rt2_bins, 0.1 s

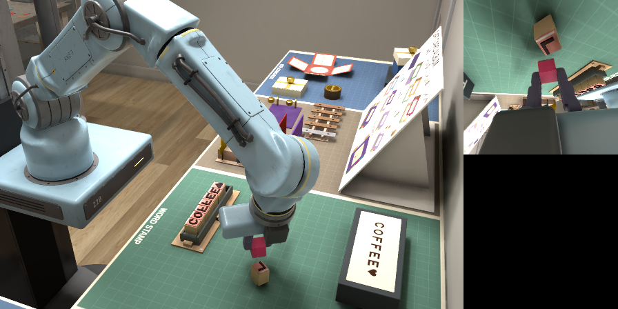R 605 -152 47, -17 26 -95, -84 -55 0, 23. Camera 761 -715 563, -31 80 -52, 93 36 0

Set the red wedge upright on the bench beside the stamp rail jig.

0 124 122 128 144 138 116 255
